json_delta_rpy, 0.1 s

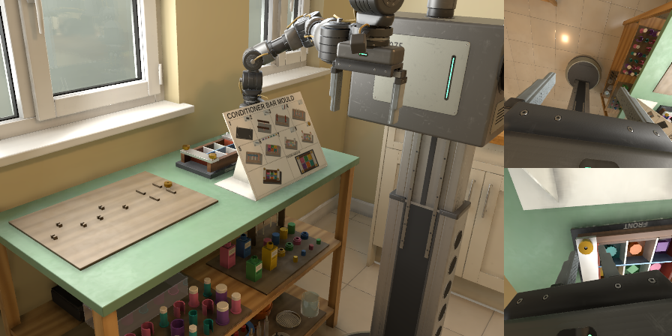R -91 -703 104, 0 0 -100, 99 15 0, 36. L 455 34 452, 0 0 -100, 0 -100 0, 110. Base. Camera 1254 439 693, -71 -60 -38, -65 76 2

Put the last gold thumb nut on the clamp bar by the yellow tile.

{"right": {"position": {"x": 9.3, "y": -17.1, "z": 4.5}, "rotation": {"roll": 0.0, "pitch": 0.0, "yaw": 3.0}}}
